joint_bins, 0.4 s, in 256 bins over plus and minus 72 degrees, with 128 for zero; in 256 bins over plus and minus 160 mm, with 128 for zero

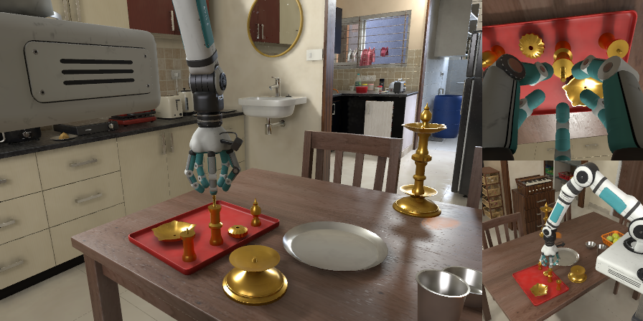R joints -11 52 104 0 24 -94, 556 98 160, 0 0 -100, -27 96 0, 45, tips 0 -31 146, 29 -10 146, 18 25 146, -18 25 146, -29 -10 146. Torso joints 862. Base. Camera -119 -356 430, 85 47 -25, 48 -88 -3

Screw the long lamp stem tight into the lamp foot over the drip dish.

128 136 124 128 124 129 73 128 128 128 128 128 128 128 128 128 128 128 128 128 128 128 128 128 128 128
